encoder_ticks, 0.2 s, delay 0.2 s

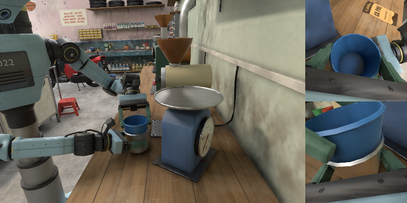R joints 43 -14 -75 53 -75 16 -71, 407 324 49, 16 95 -25, 99 -17 1, 89. L joints -15 44 15 127 -116 61 -17, 407 320 121, 67 -42 -61, -54 -84 -1, 94. Torso joints 308. Camera 933 -47 442, -71 62 -35, 67 74 -4
2537,1883,1192,2649,1198,2230,1243,89,1880,2545,2218,3493,726,2740,1850,94,308

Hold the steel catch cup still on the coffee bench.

2534,1881,1189,2637,1197,2232,1242,60,1879,2547,2227,3499,736,2739,1852,66,308
